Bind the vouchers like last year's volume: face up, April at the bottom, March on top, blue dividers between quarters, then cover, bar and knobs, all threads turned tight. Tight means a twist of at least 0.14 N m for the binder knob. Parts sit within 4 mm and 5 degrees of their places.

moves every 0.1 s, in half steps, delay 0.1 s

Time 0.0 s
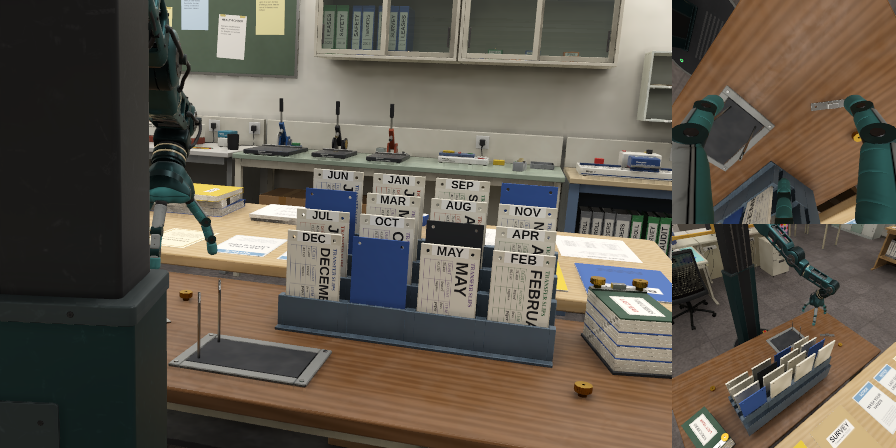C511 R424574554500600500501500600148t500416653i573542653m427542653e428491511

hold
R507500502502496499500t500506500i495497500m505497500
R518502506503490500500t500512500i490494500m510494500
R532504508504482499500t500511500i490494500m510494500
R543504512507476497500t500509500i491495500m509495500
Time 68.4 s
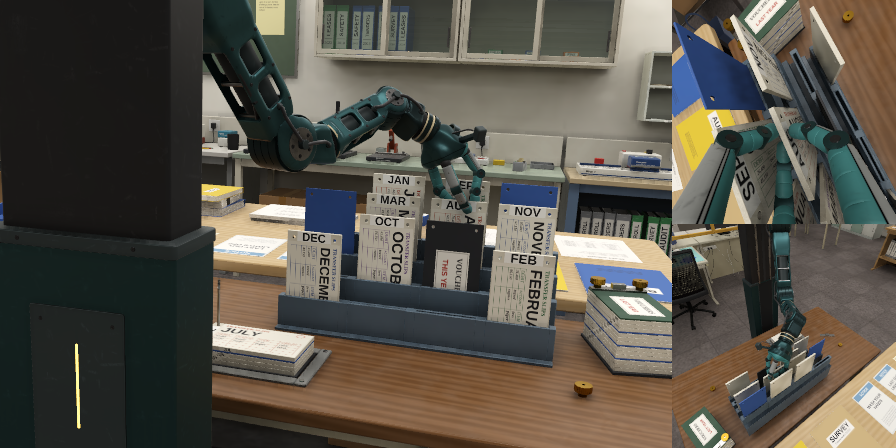C511 R562551580546589497414543472013t500486653i513508653m487507653e476521530

Rt500506500i499499500m505497500
Rt500507499m501500499
R502500499t500507499i499500498
Rt500509495i485491492m512493493
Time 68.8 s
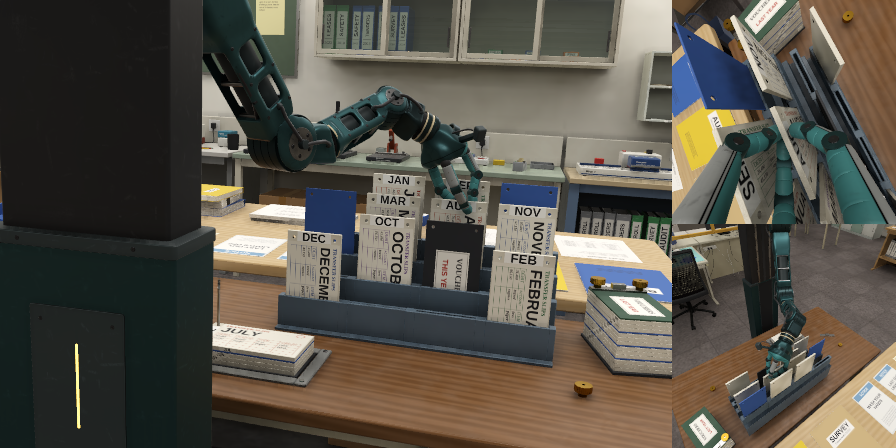C511 R562551580546589497414543472007t500491653i514508654m490506653e476521530

Rt500516490i474485484m522487486
Rt500521484i467481475m529483477
Rm526485478
Rm526485479
Rt500520486
R498490501
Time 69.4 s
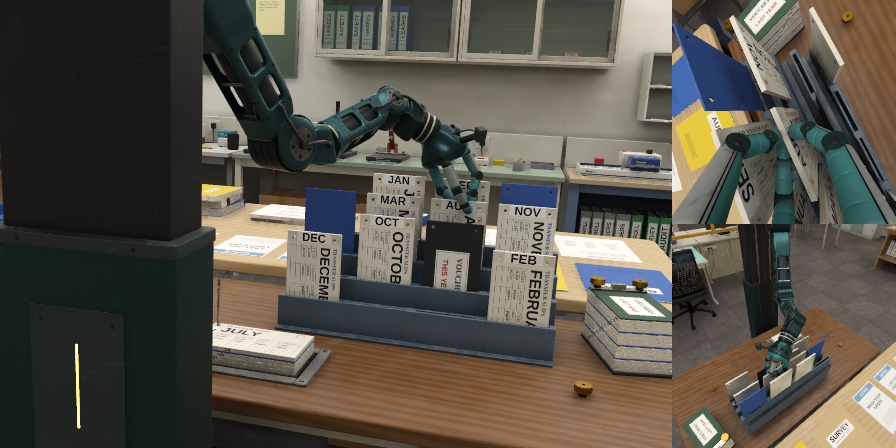C511 R562551579546589496414543472001t500494651i513507653m495503651e476521530

R498474501
R500454500
R500438500
R499424498
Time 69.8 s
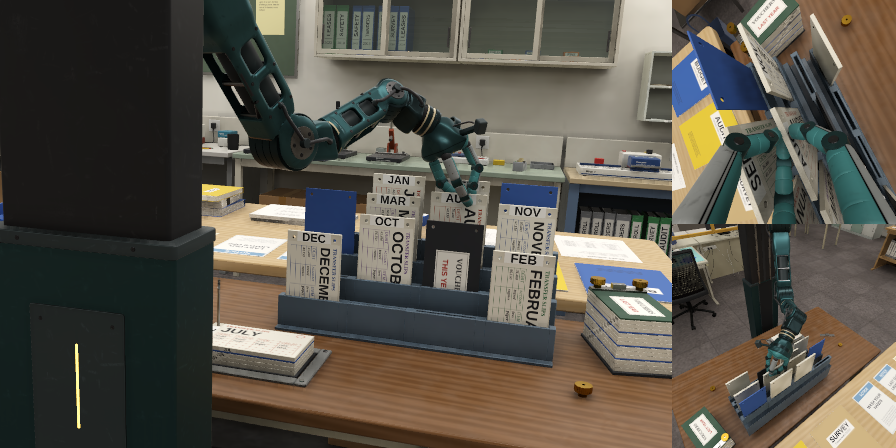C511 R562546580546589496414543472001t500494651i513507653m495503651e477521530

R496412498497500497500
R483402495497502490500
R463394489494504479500t500520487
R438400483489504473500
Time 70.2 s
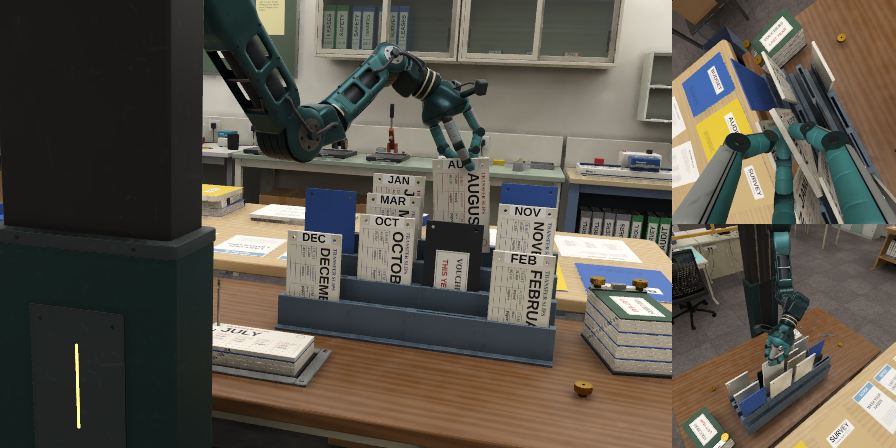C511 R561528579549587495416546472001t500494651i513507653m495503651e479518534

R413412478484504467500
R393438473479502461500
R383472466475498459500
R379506461471492461500
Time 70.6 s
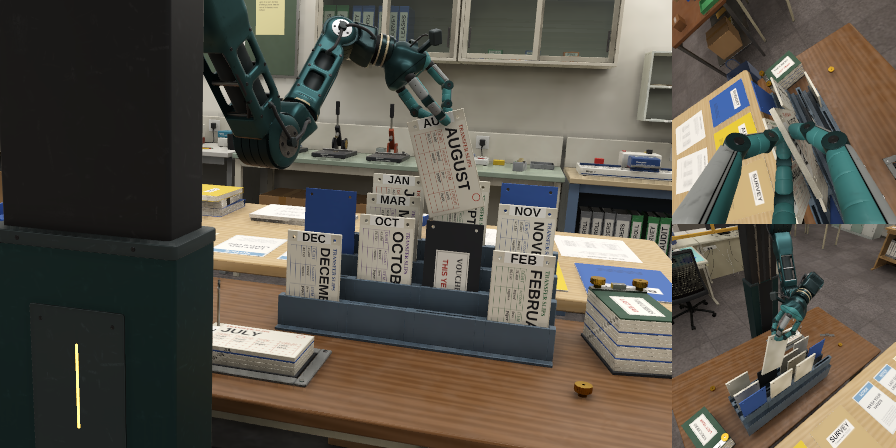C511 R544509574568572486428562468001t500494651i513507653m495503651e467522535

R384532457467488465500
R388550457462484472500
R392562456460482476500
R395570456458480480500
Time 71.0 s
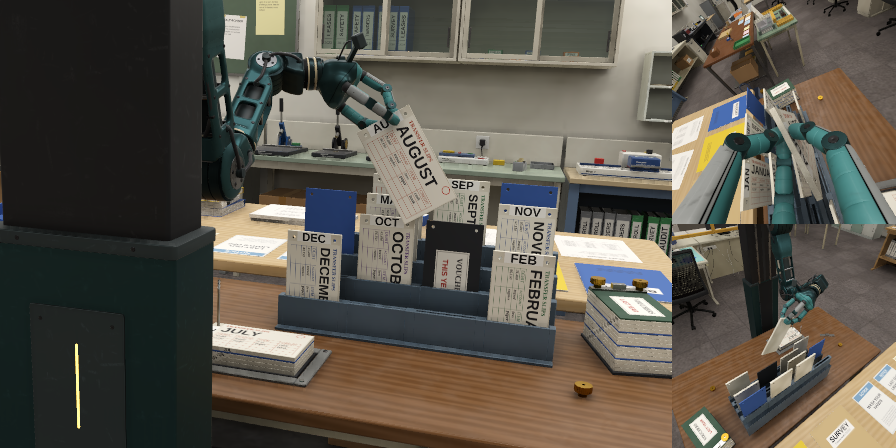C511 R520513566585548479449568447001t500494651i513507653m495503651e448534515

R399576458458478483500
R402580458457478485500
R402582458457478485500
R403582460455478485500
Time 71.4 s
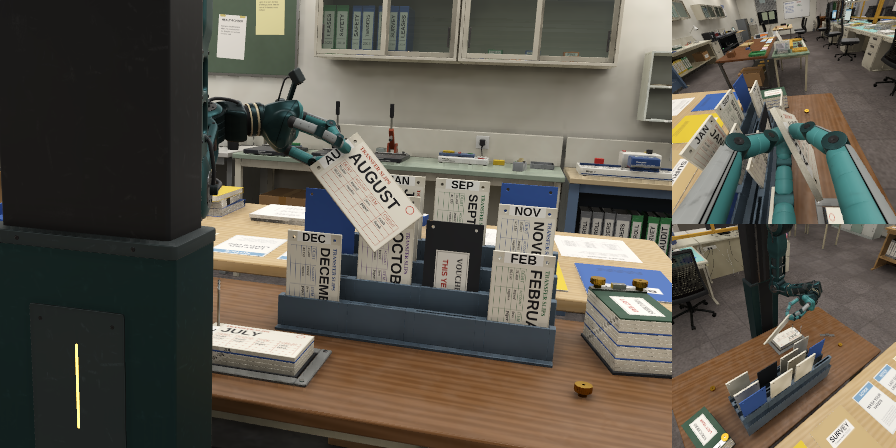C511 R498528557594530482467554422001t500494651i513507653m495503651e443536490

R406584460456478487500
R407586461454478488500
R410586462454478488500
R413584465454478488500
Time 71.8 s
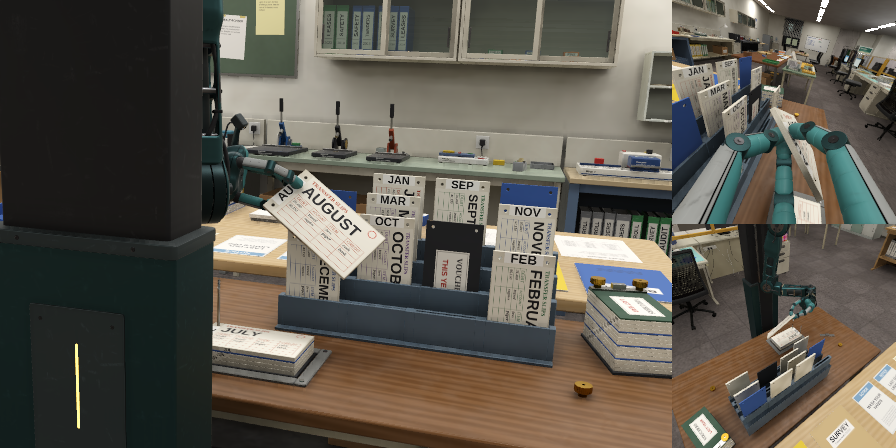C511 R478545549598516491487528405001t500494651i513507653m495503651e451535480

R417582470453478489500
R421578471453480489500
R427574474453480489500
R435568480453482489500
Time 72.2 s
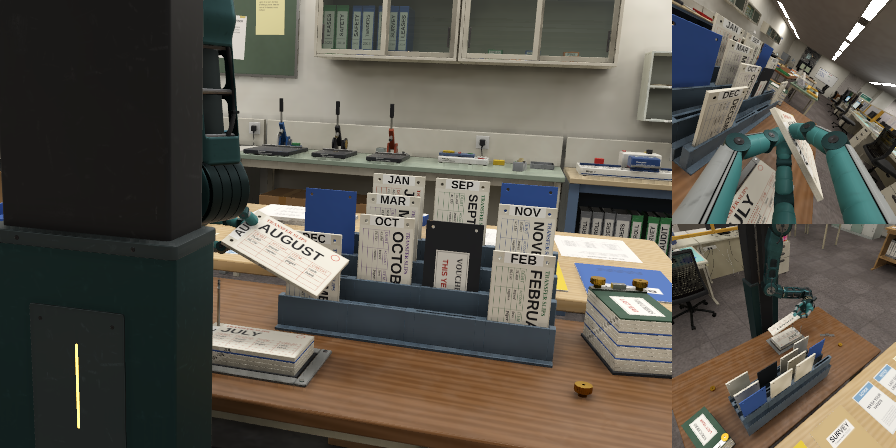C511 R460561542600506505505496400001t500494651i513507653m495503651e454535487

R447562486456484489500
R462556492461486493500
R478552498466488496500
R488546502475494497500
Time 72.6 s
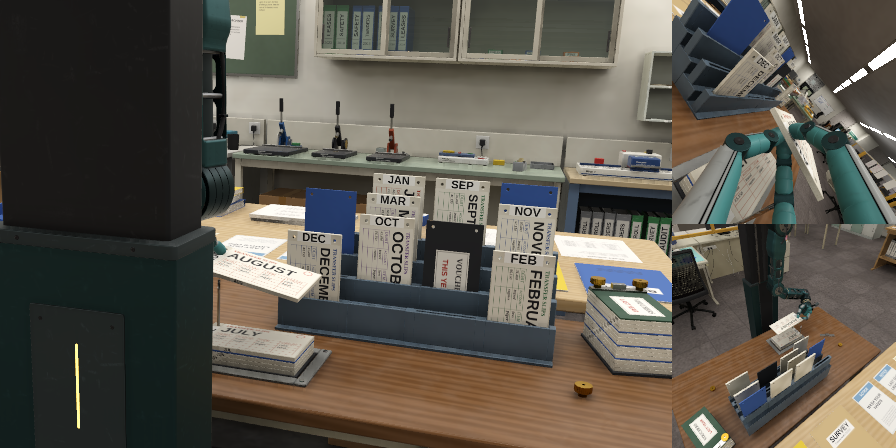C511 R448575540599501517516465408001t500494651i513507653m495503651e448536492

R494542502486496498500
R498530501493498501500
R500514500
hold
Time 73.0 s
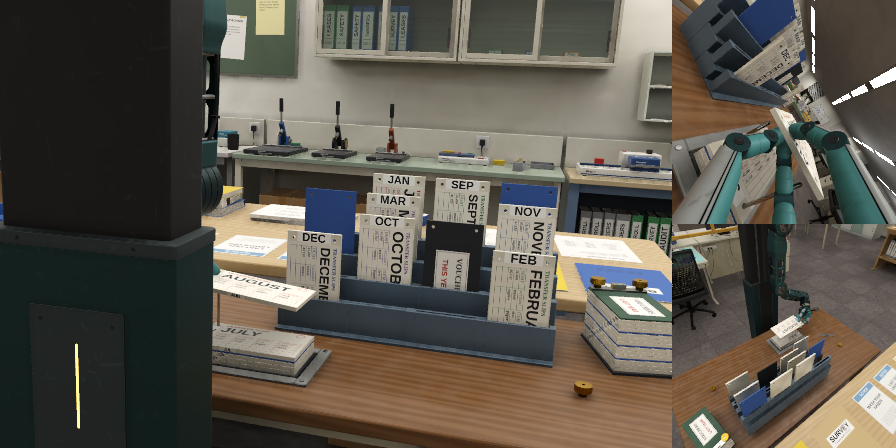C511 R446583540598502520519453414001t500494651i513507653m495503651e444536494

hold
hold
R501502502500500497500
R501506504502500496500
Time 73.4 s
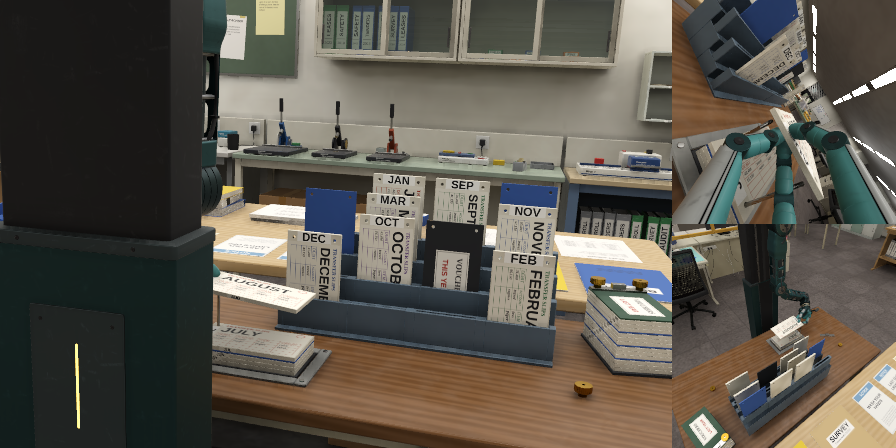C511 R446584540598503520519453414001t500494651i513507653m495503651e444536494

R498508504
R498510501501500502500
R500510500501500504500
R502508499502500506500
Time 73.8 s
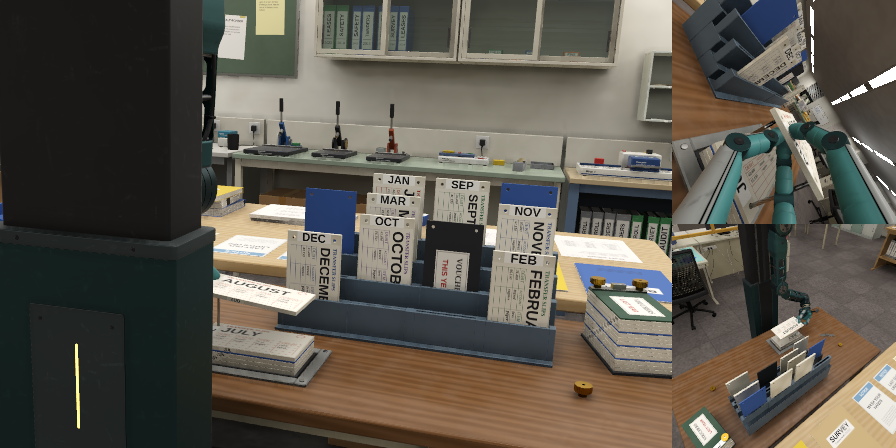C511 R446585541598502520519454413001t500494651i513507653m495503651e442536495

R502504499501500504500
hold
hold
R500512500500500500500
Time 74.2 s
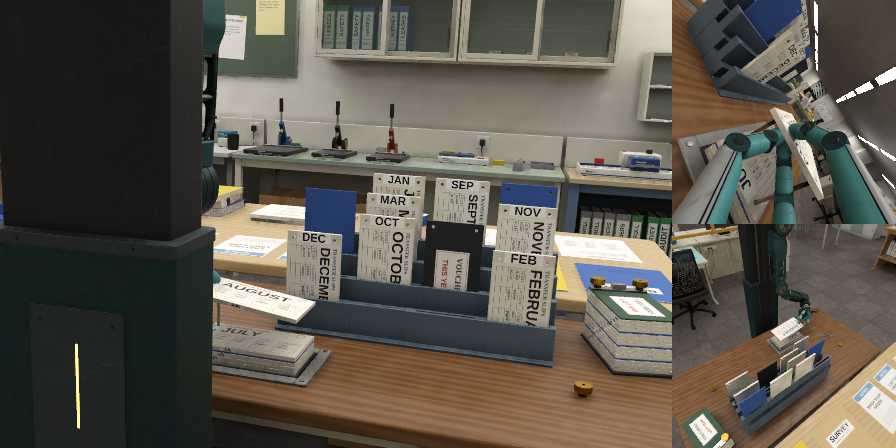C511 R446587541598505520520455413001t500494651i513507653m495503651e443536495

R500528500501500502500
R502538499
R502542499500500503500
R500544500501500504500
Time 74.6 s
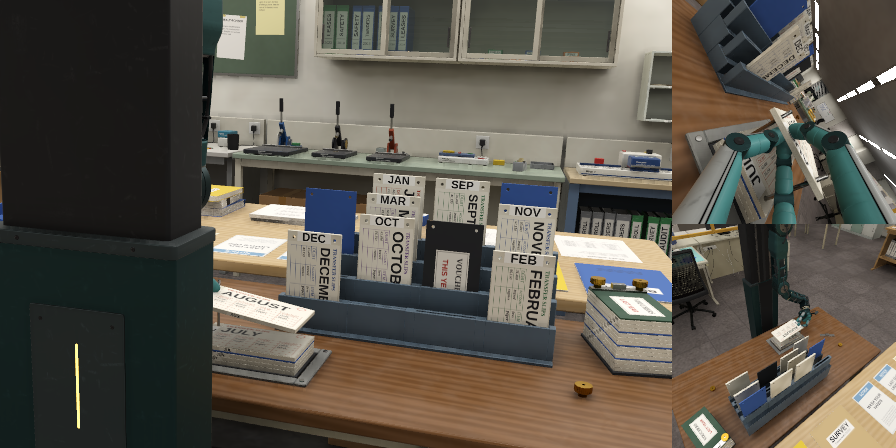C511 R446592541598505520520456413001t500494651i513507653m495503651e439536496

R501542502501500507500
R503528500500500510500
R502512499503500513500
R502504499504500515500
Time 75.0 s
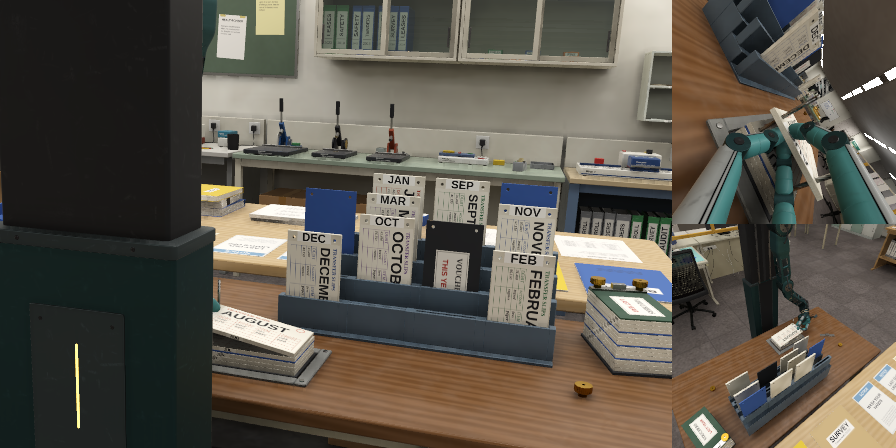C511 R446600541597509520522457412001t500494651i513507653m495503651e433536498

R502502499503500513500
hold
hold
hold
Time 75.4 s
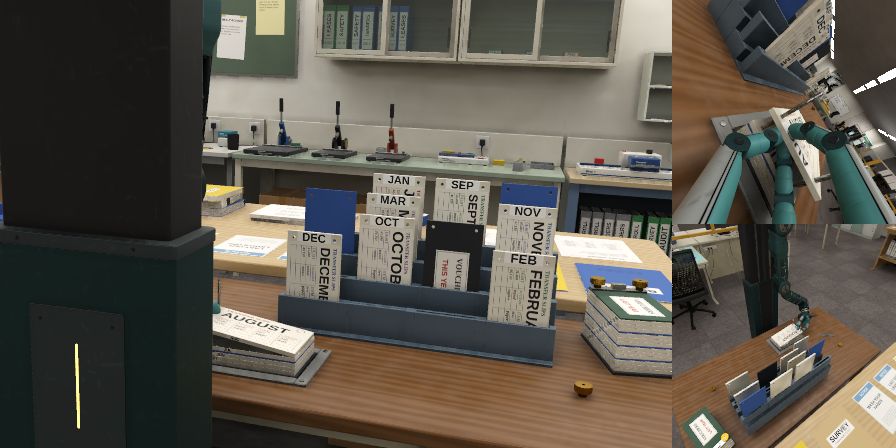C511 R446600540596517521526461412001t500494651i513507653m495503651e438536496

R490502503503500503500t500517488i471483479m522487482
R476500509504500505500t500506495i483490489m509495492
R460488517503502507500t500492500i499499497m494504500
R446472525507502512500t500487501i504502499m488507502
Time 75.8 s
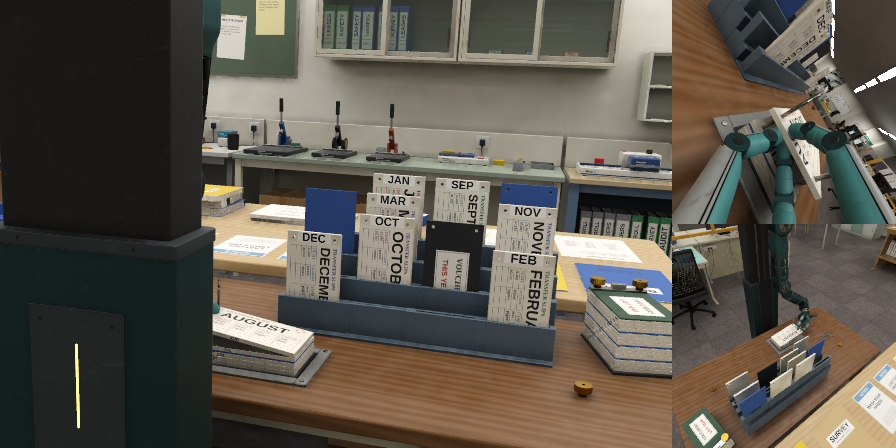C511 R445600541596517520525461411002t500493651i513507653m495503651e437536497

R455448536515508516500t500487502i505503499m488507502
R485432545522516518500t500492501m491505502
R527422550529524520500t500498501i503502501m497502501
R564418551533528519500
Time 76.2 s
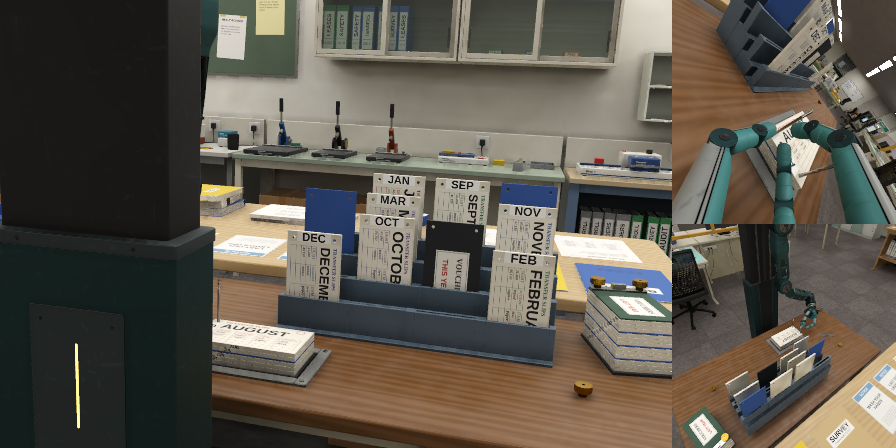C511 R437591548595526516523473406022t500480652i517510652m483510652e437536497

R587418551535530518500
R596422549537530517500
R600426545535528515500
R605430541534528514500
